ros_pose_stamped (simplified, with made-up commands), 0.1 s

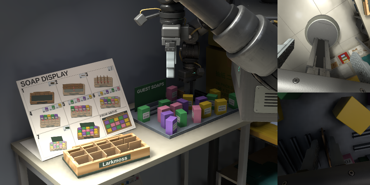R 265 -707 49, 0 0 -100, 70 72 0, 20. L 313 51 428, 0 0 -100, 0 -100 0, 110. Base. Camera 259 1253 821, 11 -92 -36, -99 -11 -2
right_pose: {position: {x: 0.2647, y: -0.7068, z: 0.0494}, orientation: {x: 0.376, y: 0.927, z: -0.001, w: 0.001}}
right_gripper: {position: 0.0197}
left_pose: {position: {x: 0.3129, y: 0.0505, z: 0.4278}, orientation: {x: 1.000, y: 0.001, z: 0.000, w: 0.000}}
left_gripper: {position: 0.1100}
base: {forward: 0.0000, left: 0.0000, turn_left: 0.000}

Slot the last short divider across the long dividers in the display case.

right_pose: {position: {x: 0.2650, y: -0.7071, z: 0.0473}, orientation: {x: 0.376, y: 0.926, z: -0.001, w: 0.002}}
left_pose: {position: {x: 0.3130, y: 0.0508, z: 0.4277}, orientation: {x: 1.000, y: 0.001, z: 0.000, w: 0.000}}
